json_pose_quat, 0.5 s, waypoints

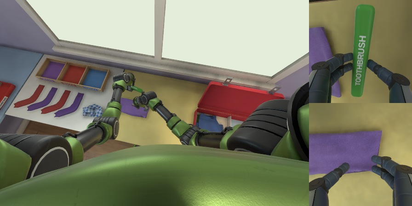R 417 64 68, 0 0 -100, -31 -95 0, 44, tips 0 -31 145, 12 30 147, -12 30 146. L 601 127 74, 0 0 -100, 88 -48 0, 24, tips 0 20 144, 12 -21 146, -12 -21 146. Base. Head -6 69. Camera 90 -5 1001, 36 -4 -93, -10 -100 0
{"right": {"position": [0.417, 0.064, 0.068], "rotation": [0.002, 0.988, -0.155, -0.001], "gripper": 0.044, "thumb": [0.000, -0.031, 0.145], "index": [0.012, 0.030, 0.147], "middle": [-0.012, 0.030, 0.146]}, "left": {"position": [0.601, 0.127, 0.074], "rotation": [0.001, 0.861, 0.509, 0.002], "gripper": 0.024, "thumb": [0.000, 0.020, 0.144], "index": [0.012, -0.021, 0.146], "middle": [-0.012, -0.021, 0.146]}, "base": [0.000, 0.000, 0.000], "head": [-0.098, 1.201]}

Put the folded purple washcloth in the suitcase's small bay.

{"right": {"position": [0.418, 0.066, 0.068]}, "left": {"position": [0.561, 0.221, 0.118], "rotation": [0.001, 0.908, 0.420, -0.002], "gripper": 0.009, "thumb": [0.000, 0.000, 0.136], "index": [0.012, -0.005, 0.140], "middle": [-0.012, -0.004, 0.140]}, "head": [-0.096, 1.200]}
